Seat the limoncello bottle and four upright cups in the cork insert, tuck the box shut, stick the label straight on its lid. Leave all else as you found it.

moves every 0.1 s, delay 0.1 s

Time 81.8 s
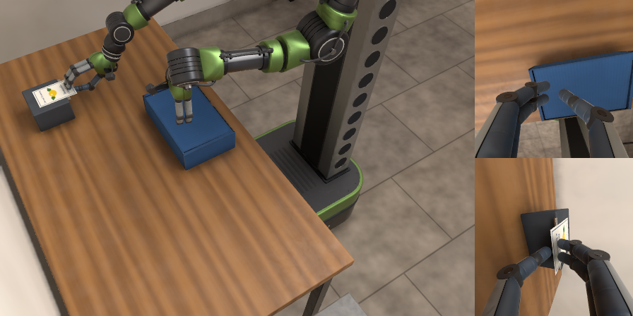C553 R375753511421534450471406482005t500489645i512512647m488511647e483674567 L464731462495600498471500596013t500516646i512486646m488486647e552679480

Rt500505500i500494500m500494500
Rt500505500i500494500m500499500
Rt500502498i500497498m500497498
Rt500505497i500495497m500494497
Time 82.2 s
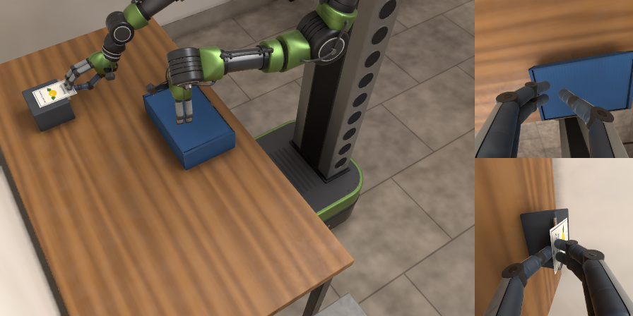C553 R375753511421534450471406482000t500492646i512509648m488509647e483674567 L464730462495600498471500596013t500516646i512486646m488486647e552679480

R502496501t500509495i500492495m500490496
R506489503m500491496
R509481506i500492497
R513477508
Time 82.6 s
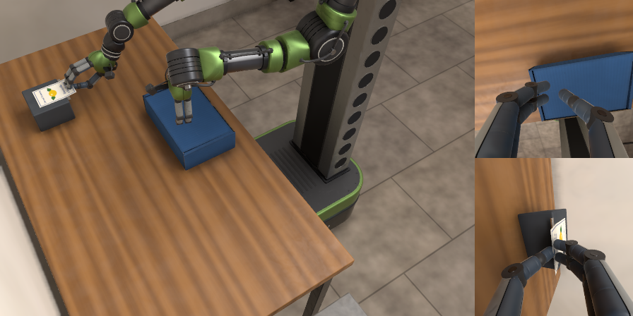C553 R375750511421534450471406482000t500494644i512507646m488507646e486676568 L464731462495600498471500596013t500516646i512486646m488486647e552679480

R514473508
R514472506
R520475500501499501500
R531478492502499502500
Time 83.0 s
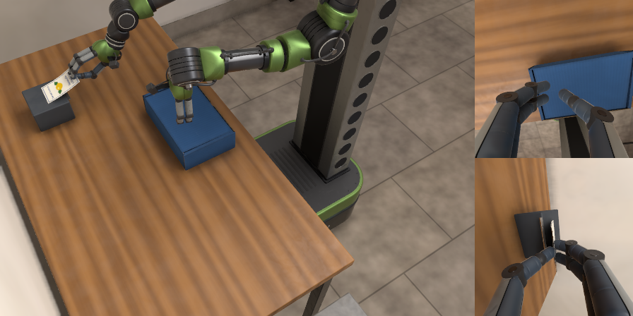C553 R381741513421534450471406481000t500494644i512507646m488507646e495680572 L464730463495600498471500596013t500516646i512486646m488486647e552679480

R546481483504499504500
R561482476505500506500
R572482472506498508500
R578482472507496509500
